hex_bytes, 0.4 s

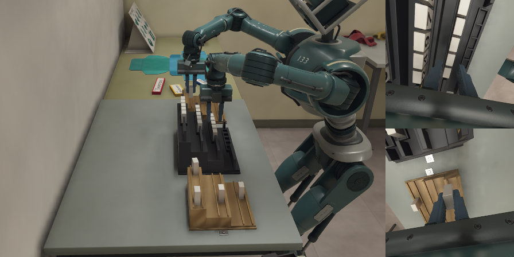R 3 609 1569, 0 100 0, -100 0 -5, 15. L 89 625 1336, 0 100 1, 100 0 5, 30. Base. Camera 758, 1 45 89, 100 -2 0

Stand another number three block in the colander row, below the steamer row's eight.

B8860673D800800800FFF49A6F16C480C7EF794BAD800800800
